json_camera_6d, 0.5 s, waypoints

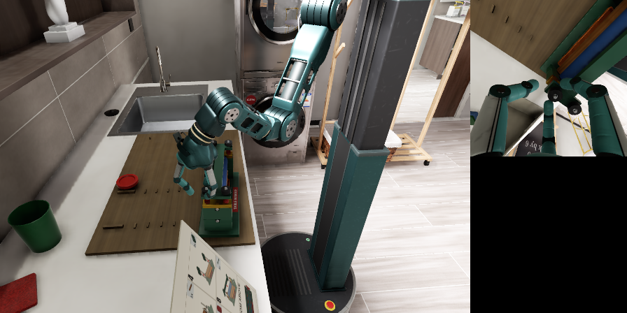R -90 86 759, 2 83 55, 98 -12 14, 41, tips 0 -28 152, 27 16 153, -24 14 152. Base. Camera 672, -2 -83 -56
{"arm": {"position": [-0.090, 0.086, 0.759], "rotation": [-0.179, -0.543, 0.820, 0.984, -0.115, 0.139], "gripper": 0.041, "thumb": [0.000, -0.028, 0.152], "index": [0.027, 0.016, 0.153], "middle": [-0.024, 0.014, 0.152]}, "base": [0.000, 0.000, 0.000]}

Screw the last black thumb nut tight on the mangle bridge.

{"arm": {"position": [-0.077, 0.086, 0.761], "rotation": [-0.501, -0.475, 0.724, 0.865, -0.292, 0.408], "gripper": 0.040, "thumb": [0.000, -0.027, 0.152], "index": [0.025, 0.015, 0.152], "middle": [-0.024, 0.013, 0.152]}, "base": [0.000, 0.000, 0.000]}
